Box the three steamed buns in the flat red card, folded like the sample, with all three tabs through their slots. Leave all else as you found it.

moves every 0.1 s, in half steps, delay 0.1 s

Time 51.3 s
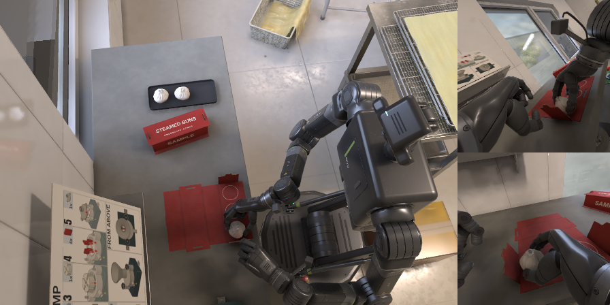C564 R515853344470569435406490533050t515514625i524579626m506579625r490540565l479539559e578852436 L521837324446572545555570455014t517474606i517432608m506457574r490460566l479461559e626853295

Rt500494500
hold
Rm500501500
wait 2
R499472502
R499442502
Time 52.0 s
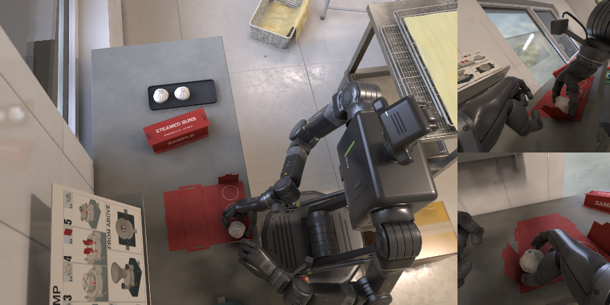C564 R515853344470570435406491533066t515506625i524587626m506587625r490540566l479539560e578852436 L520837324446572545555570455014t517474606i517432608m506457574r490460566l479461559e626853295

R502416501e468486475
R502406505t500499500i500502500m500502500e461482471
R492414525500502500500e462482483
R478434549500504500500t500497500i500504500m500504500e464484509
R461458574500506500500t500497500e455474554
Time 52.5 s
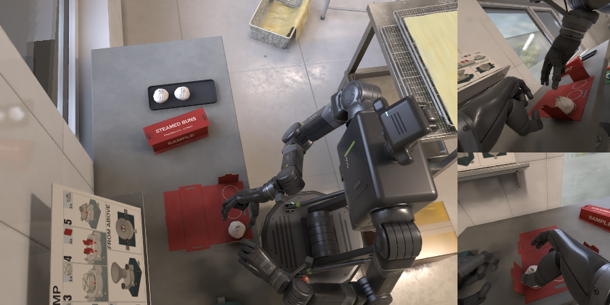C564 R514833347469570435406490534069t515505625i524589626m506589625r490540566l479539560e571849431 L521837324446572545555570455014t517474606i517432608m506457574r490460566l479461559e626853295

R450480591500508500500e473480572
R443492601500510500500e497488574
R445496602500510500500e509490572
R445498602500510500500e507484575
R446500600500510500500e508482573
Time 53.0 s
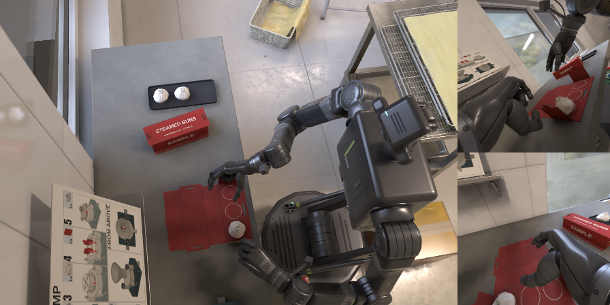C564 R501828371464569438409490541074t515502625i524591626m506591625r490540566l479539560e566845447 L520837324446572545555570455014t517474606i517432608m506457574r491460566l479461559e626853295

R445500602500512500500e509480572
R446498600500512500500
R446498600500510500500
R443498601500510500500
R444500599500510500500e512472557
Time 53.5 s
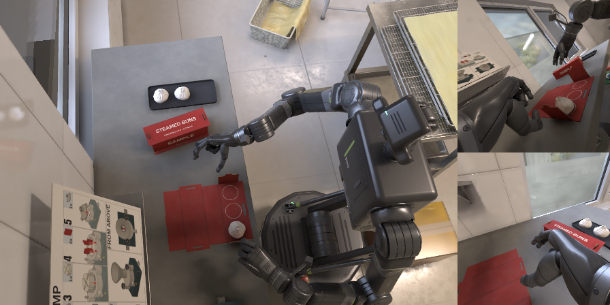C564 R486828397459569441413491549074t515502625i524591626m506591625r490540566l479539560e569840465 L520837324446572545555570455014t517474606i517432608m506457574r490460566l479461559e626853295

R447500598500510500500e509470554
R446498600500510500500e509470549
R446498600500512500500e506472541
R444498599499512502500
R444498599500510500500
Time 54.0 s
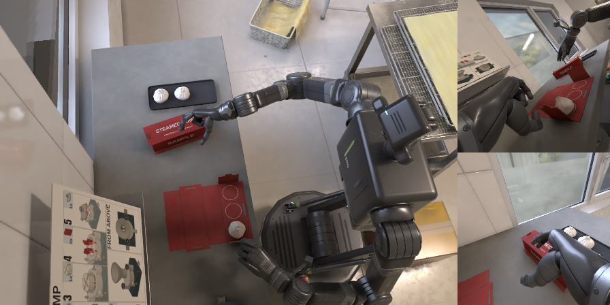C564 R472828423454569445418491557074t515502625i524591626m506591625r490540566l479539560e571832478 L520837324446572545555570455014t517474606i517432608m506457574r491460566l479461559e626853295

R445498598500510500500
R446496600502510501500
R447500597502510501500
R447500598500512500500e487472518
R446506596500510500500
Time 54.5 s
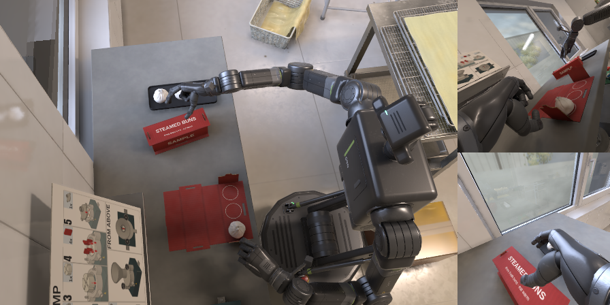C564 R457828449449569449423491564074t515502625i524591626m506591625r490540566l479539560e570826485 L520837324446572545555570455014t517474606i517432608m506457574r490460566l479461559e626853295

R446514596500510500500
R447526592502508501500
R453534586502506501500
R460534572500506500500
R471526550
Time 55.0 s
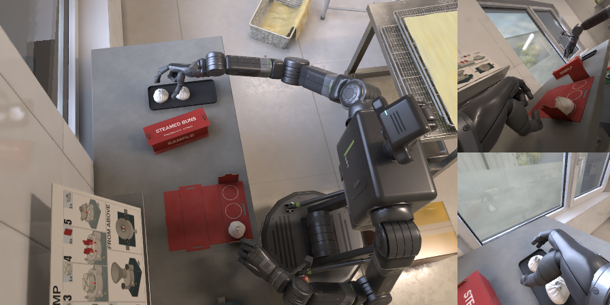C564 R444834474446569452428491569074t515502625i524591626m506591625r490540566l479539560e565820486 L520837324446572545555570455014t517474606i517432608m506457574r490460566l479461559e626853295

R485514526
R496504507
hold
hold
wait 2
R501498494
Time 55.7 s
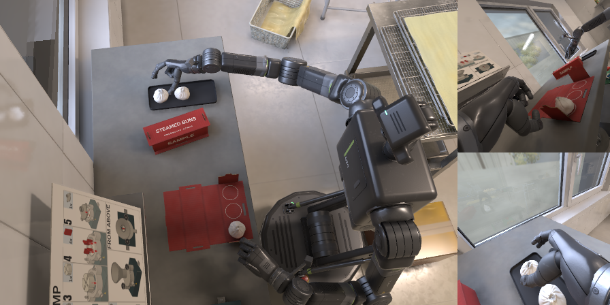C564 R441837479445569453429491570074t515502625i524591626m506591625r490540566l479539560e563819485 L520837324446572545555570455014t517474606i517432608m506457574r490460566l479461559e626853295

hold
hold
hold
R498510495
R495524493
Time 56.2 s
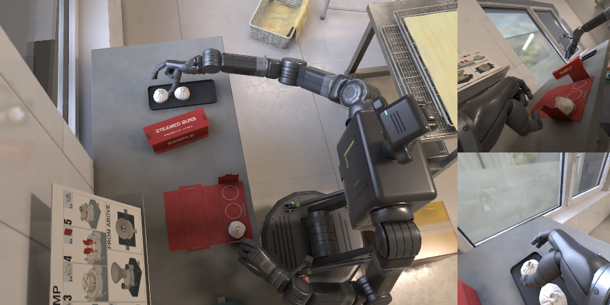C564 R441837478445569453429491570074t515502625i524591626m506591625r490540566l479539560e563819485 L520837324446572545555570455014t517474606i517432608m506457574r490460566l479461559e626853295

R493542492
R491548491t500501500i500499500m500499500
R491546491t501500500i500501500r500500499l500500499
R493534492t500500499i500499500m500498500r499500500l501500500
R495526493t501500500i500501500m500499500
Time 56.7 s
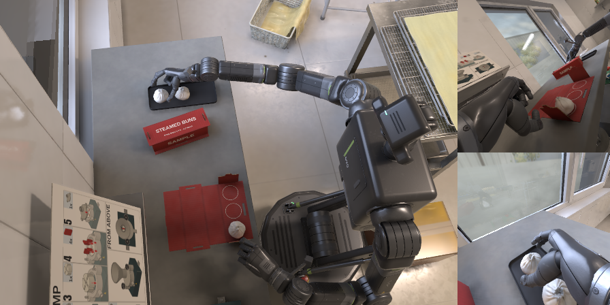C564 R439848477446569453429491570073t515503625i524591626m506591625r490540566l479539559e561822481 L520837324446572545555570455014t517474606i517432608m506457574r490460566l479461559e626853295

R496522494t500501500i500499500r500500499l500500499
R497512496i500501500r501500500l500501500
R499504497t500502500m500499500r500500499l500500499
Rt500502500
Ri500499500m500498500r500500501l500500501
Rt500506500i500493500m500493500l500500501
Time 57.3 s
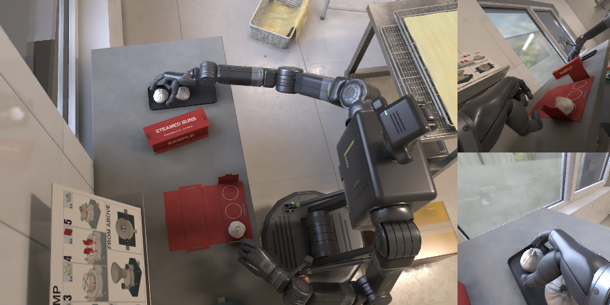C564 R438852476445569453429491570071t515505625i524592626m506589626r490540565l479539559e560824478 L520837324446572545555570455014t517474606i517432608m506457574r490460566l479461559e626853295

Rt500511500i500489500m500488500
Rt500511500i500489500m500488500
Rt500510500i500489500m500495500
Rt500503500i500495500m500495500
Rt499502500i500495500
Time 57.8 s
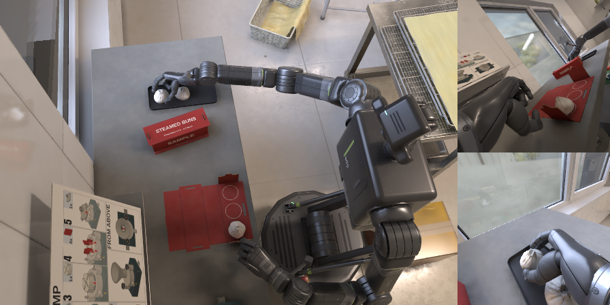C564 R438852476445569453429491570046t516516625i524577626m506578626r490540566l479539560e560824478 L520837324446572545555570455014t517474606i517432608m506457574r490460566l479461559e626853295

Rt500499500i500498500m500498500
Rt500501499i500498499m500499499r500500499l500500499
Rt500502499i500498499m500499499r500500498
Ri500498500l500500498
Rt500502500
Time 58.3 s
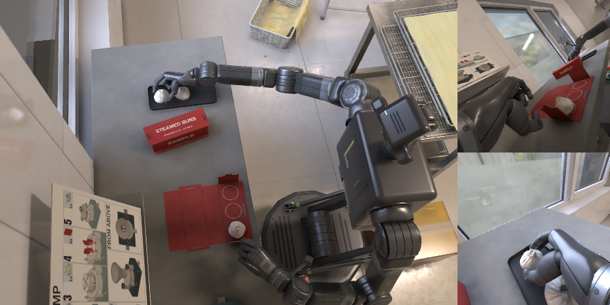C564 R438852476445569453429491570043t515516624i524574625m506576625r490540565l478539559e560824478 L520837324446572545555570455014t517474606i517432608m506457574r490460566l479461559e626853295

hold
hold
R502472496t500502500m500498500
R505446494e505486518
R509420487e505482521
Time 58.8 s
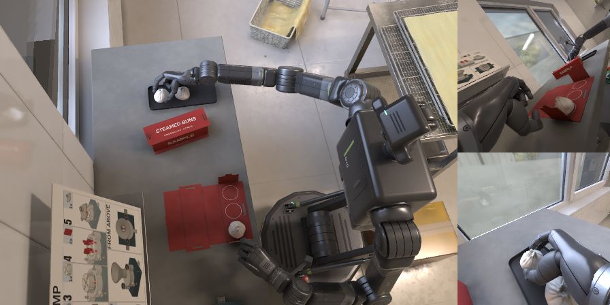C564 R438849475445569453429491570042t515517624i524573626m506575625r490540564l478539558e560824479 L520837324446572545555570455014t517474606i517432608m506457574r490460566l479461559e626853295

R517410475i500499500e507484521
R527412464t500502500e513490520
R538428454e518496518
R553454439500496500500e530506517
R562476428500494500500m500498500
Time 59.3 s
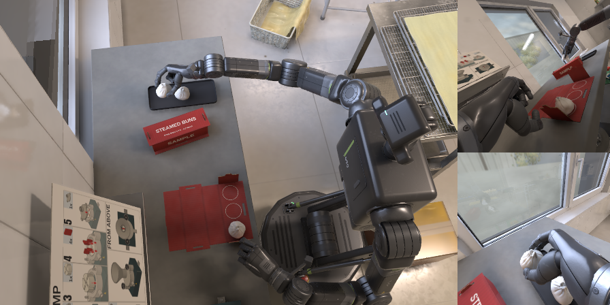C564 R444830467445569453429491570041t515518624i524572626m506574625r490540564l478539558e563820484 L520837324446572545555570455014t517474606i517432608m506457574r490460566l479461559e626853295

R571492419500492500500
R575496417500492500500
R579500414500492500500i500499500
R579502414500492500500
R579502414500492500500l501500501e532522498
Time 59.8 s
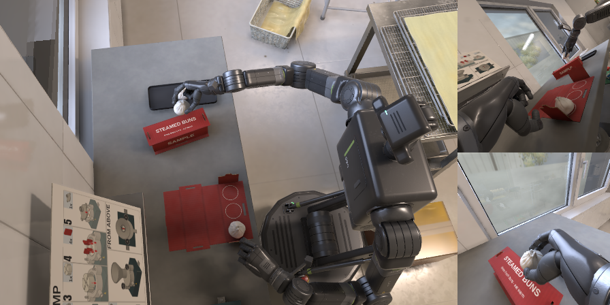C564 R464828447448569450425490566040t515518624i524572626m506573625r490540564l478539558e573826486 L520837324446572545555570455014t517474606i517432608m506457574r491460566l479461559e626853295

R576502415500492500500e527520495
R575502417498492499500
R576502415499492497500
R576502415501492498500
R573502416500492500500r500500501
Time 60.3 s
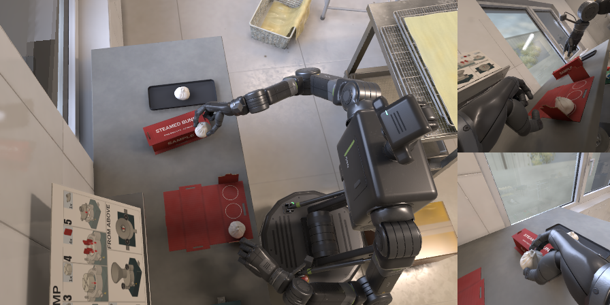C564 R484828425451569447421491561040t515518624i524572626m506573625r490540564l479539559e580832484 L520837324446572545555570455014t517474606i517432608m506457574r491460566l479461559e626853295

R571502415500492500500e505530467
R569502411500492500500e498530459
R556504405500492500500e488534443
R546506398498492499500e480538428
R537506393501492498500e477536417
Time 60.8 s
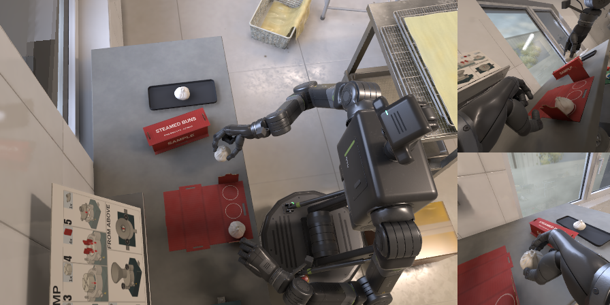C564 R501829402454569444418490556040t515518624i524572626m506573625r490540565l479539559e580841473 L521837324446572545555570455014t517474606i517432608m506457574r490460566l479461559e626853295

R534506392501492498500e477532412
R528508391500492500500e480526410
R523512391500492500500e482522411
R519516400500494500500e487516418
R518520411498496499500e496512431
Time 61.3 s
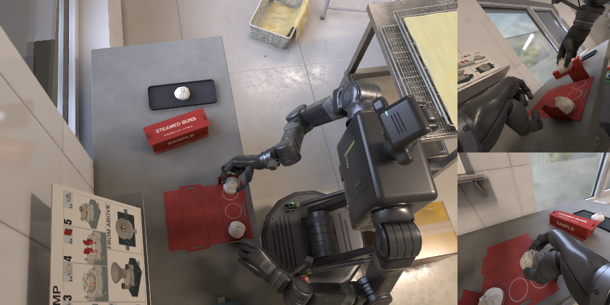C564 R509832374458569442414490550039t515518624i524572626m506573625r490540565l479539559e575849450 L520837324446572545555570455014t517474606i517432608m506457574r490460566l479461559e626853295

R513524433
R507522459500498500500
R503514481
hold
R499500502
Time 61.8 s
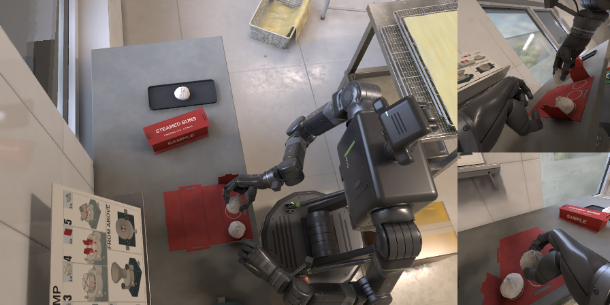C564 R512837361459569441413490549039t515518624i524572626m506573625r490540565l479539559e575851439 L520837324446572545555570455014t517474606i517432608m506457574r490460566l479461559e626853295

hold
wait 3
R497500505
hold
hold
hold
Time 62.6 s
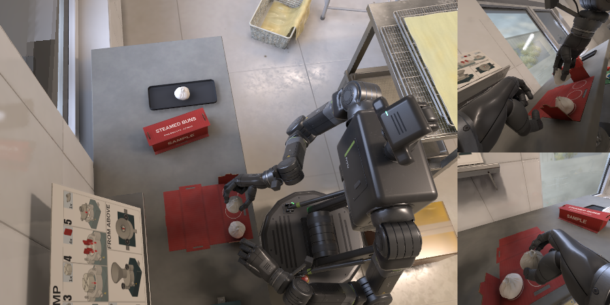C564 R512837362459569441413491549039t515518624i524572626m506573625r490540565l479539559e575851439 L520837324446572545555570455014t517474606i517432608m506457574r490460566l479461559e626853295

R499514502
R498530499
R499548497
R497554496e519506516
R496550498e516504517
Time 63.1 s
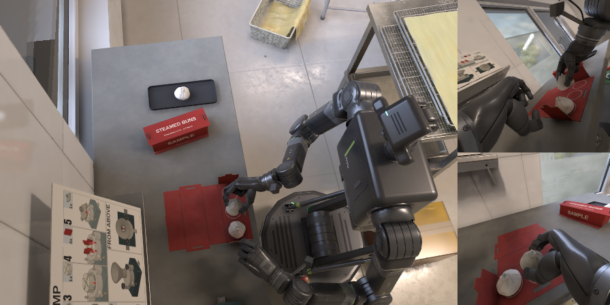C564 R511844361459570441413491549039t515518624i524572626m506573625r490540565l479539559e578852441 L520837324446572545555570455014t517474606i517432608m506457574r490460566l479461559e626853295

R498542499e514502512
R500530500e512502508
R500524500e508502506
R499514502t500498500i500504500m500503500
Rt500493500i500510500m500509500l500500501
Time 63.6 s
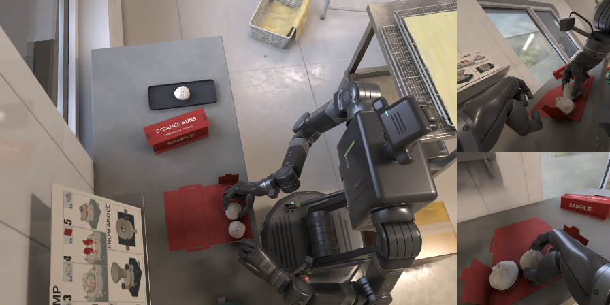C564 R511853360459569441413491549039t515518624i524572626m506573625r490540565l479539559e582853444 L521837324446572545555570455014t517474606i517432608m506457574r490460566l479461559e626853295

Rt500489500i500514500m500513500r500500501
Rt499490500i500512500m500511500
hold
hold
hold
hold
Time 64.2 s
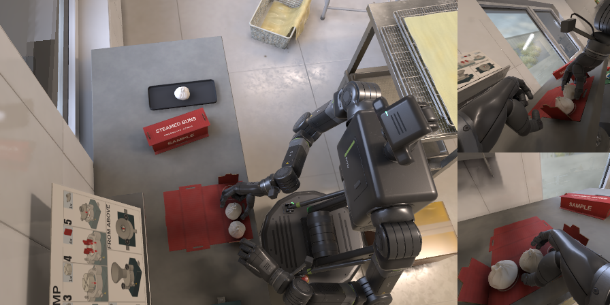C564 R511854361459569441413491549066t515506624i524587626m506587625r490540566l479539560e582853444 L521837324446572545555570455014t517474606i517432608m506457574r491460566l479461559e626853295

hold
R498470499
R500442500
R501414503e466492474
R501406507t500499500i500501500m500501500e456486471
R492412525504494500500e451480491
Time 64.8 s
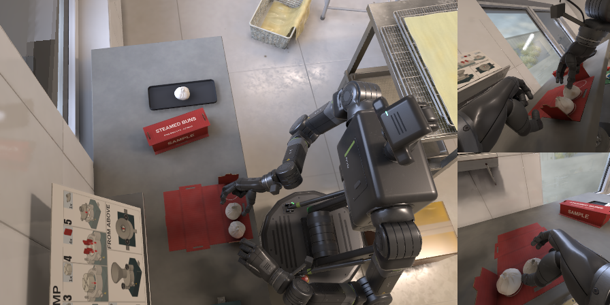C564 R512841361459569441413491549066t515506624i524587626m506587625r490540566l479539560e579852441 L521837324446572545555570455014t517474606i517432608m506457574r490460566l479461559e626853295

R480434548511488501500t500498500i500503500m500503500e452474525
R466460577520482501500e459468569
R455478596524478501500e469458598
R450488605526474502500e480450617
R450494605526472502500e490444620
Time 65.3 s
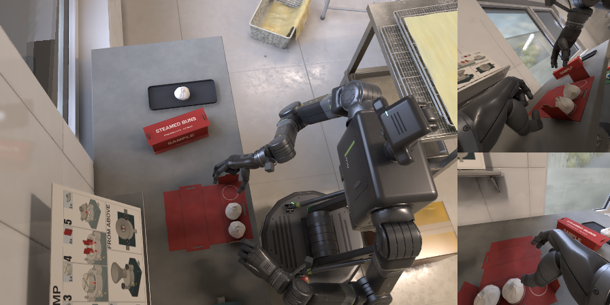C564 R504829378467577446408484534071t515504624i524590626m506590625r490540566l479539560e567845451 L520837324446572545555570455014t517474606i517432608m506457574r491460566l479461559e626853295

R450496605528472503500e499436618
R452496601528472503500e506430610
R453496604526472502500
R454498602526474502500
R453496599526474502500
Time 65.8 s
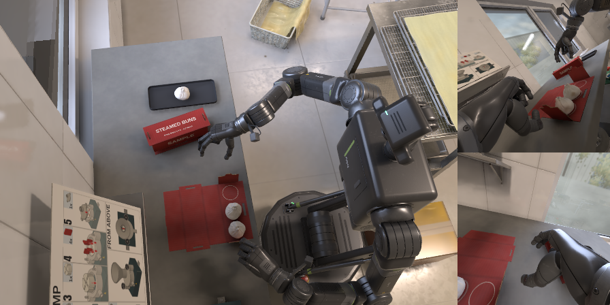C564 R492828405477588459403477505071t515504624i524590626m506590625r490540566l479539560e567828480 L520837324446572545555570455014t517474606i517432608m506457574r490460566l479461559e626853295

R452496601528472503500
R452496601526474502500
R452496601528474503500
R454498598528472503500
R453498599529472501500
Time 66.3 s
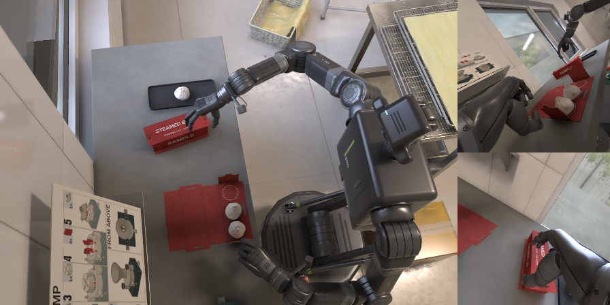C564 R480828432483596477405477477071t515504624i524590626m506590625r490540566l479539560e570811495 L520837324446572545555570455014t517474606i517432608m506457574r490460566l479461559e626853295

R453498599529472501500
R455500600528472503500
R456506597525474504500
R456512597525476504500
R455524594521480502500
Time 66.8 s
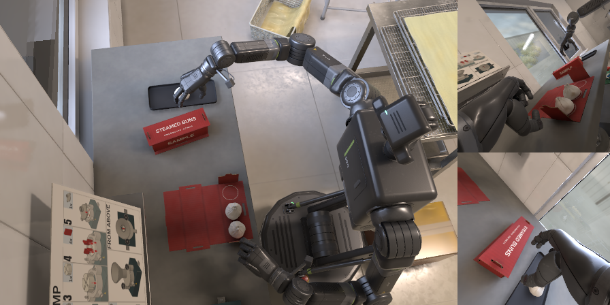C564 R468829459485599496414485451071t515504624i524590626m506590625r490540566l479539560e568803497 L520837324446572545555570455014t517474606i517432608m506457574r491460566l479461559e626853295

R458532589517484502500
R464530576514488503500
R474522556511490501500
R488512530
hold
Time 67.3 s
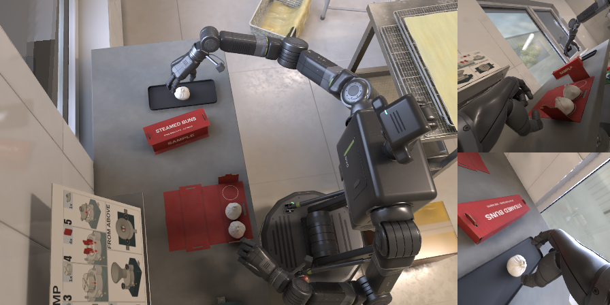C564 R459836479484599505422491439071t515504624i524590626m506590625r490540566l479539560e561803493 L520837324446572545555570455014t517474606i517432608m506457574r491460566l479461559e626853295

hold
R501496498502500501500
R501498498
R499506497
R499520497
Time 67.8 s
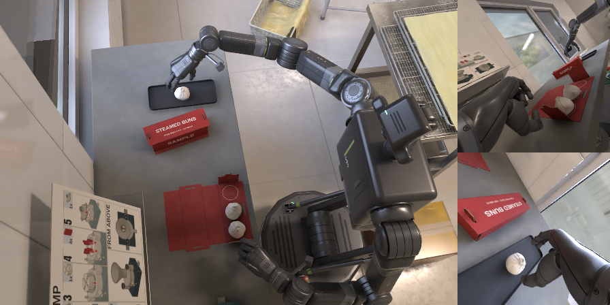C564 R459836479484598506422491438071t515504624i524590626m506590625r490540566l479539560e560803493 L520837324446572545555570455014t517474606i517432608m506457574r491460566l479461559e626853295

R499536497
R499550497
R498552499t500502500m500499500
R500546500r500500499l500500499
R498534499i500497500m500497500r499500500l500500499
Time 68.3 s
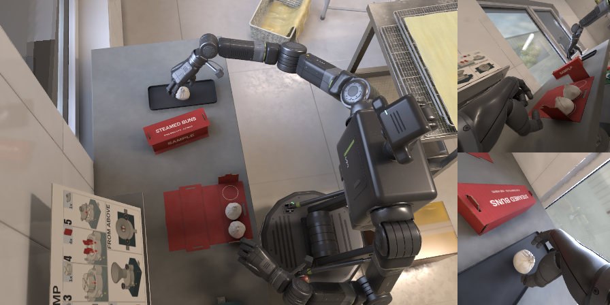C564 R459847479484598506422491438070t515505624i524590626m506590625r490540566l479539560e560806491 L520837324446572545555570455014t517474606i517432608m506457574r490460566l479461559e626853295

R499528497t500502500i500500499m500499500r500500499
R499520497t500501500i500499500m500498500r500500501l500500501
Rt500502500r500501500
Rt501500500i500498500
hold
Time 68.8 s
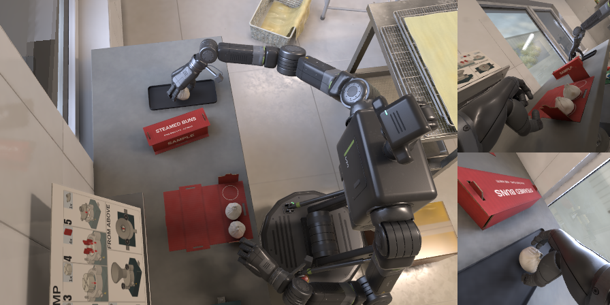C564 R458853479484598506422491439066t515507624i524588625m506587625r490541566l479539560e560809489 L520837324446572545555570455014t517474606i517432608m506457574r491460566l479461559e626853295

Rt500505500i500496500m500495500
Rt500511500i500491500m500489500
Rt500512500i500488500m500488500
Rt500501500i500499500m500499500l500500499
Rt500501500i499500500m500500499r500500499
Rt500501500i499500500m500500499l500500498
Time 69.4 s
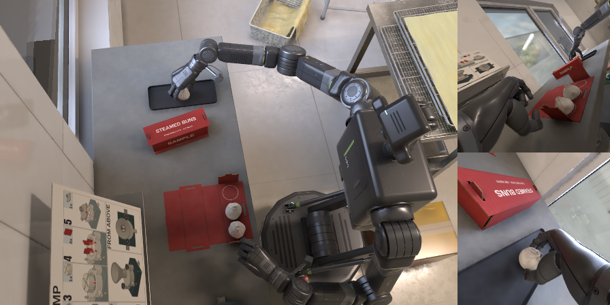C564 R458853479484598506422491439050t515515625i524580626m506579626r490541566l478539560e560809489 L520837324446572545555570455014t517474606i517432608m506457574r490460566l479461559e626853295

Ri500498500r500500499
Rm500498500r500500499
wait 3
Ri500499500
R503496495
hold
Rt500502500
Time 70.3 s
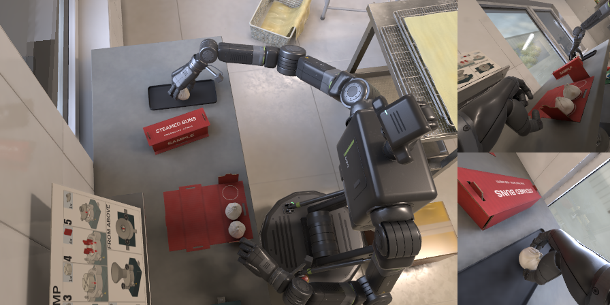C564 R458853479484598506422491438048t515516625i524579626m506578625r490541564l478539558e560809490 L520837324446572545555570455014t517474606i517432608m506457574r490460566l479461559e626853295

Rm500499500
hold
Ri500499500
R501486498m500499500
R502466496
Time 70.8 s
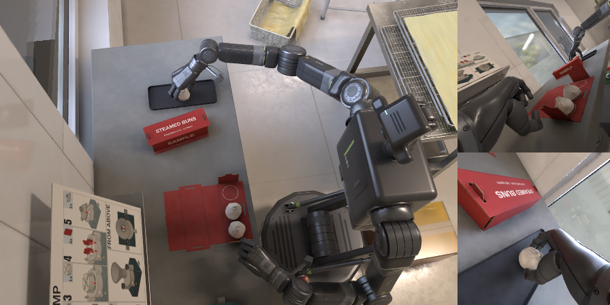C564 R459853479484598506422491439047t515516625i524579626m506578625r490541564l478539558e560809490 L520837324446572545555570455014t517474606i517432608m506457574r490460566l479461559e626853295

R504440491
R510416480m500499500
R516410468
R523416458t500502500e510470521
R531436446i500499500m500499500
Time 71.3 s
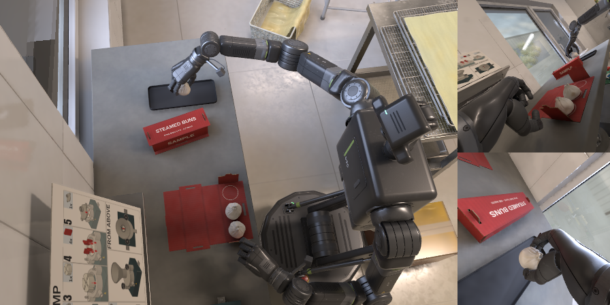C564 R460838476483598507422491439046t515516625i524578626m506577625r490541564l478539558e561804493 L520837324446572545555570455014t517474606i517432608m506457574r490460566l479461559e626853295

R541460431500498500500
R551480416500496500500
R557494408500494500500i500499500m500498500
R561498405
R562500403498496499500t500502500
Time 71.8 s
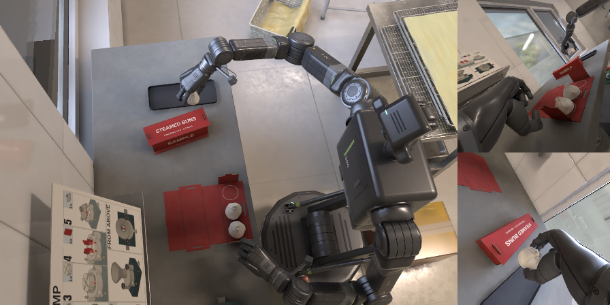C564 R471828458483598507423491437045t515517625i524578626m506577625r490541564l478539558e567802497 L520837324446572545555570455014t517474606i517432608m506457574r490460566l479461559e626853295

R561500405498494499500i500499500
R560500402
R560500402501496498500i500498500
R560500402501496498500t500502500m500499500
R560500402500494500500m500498500
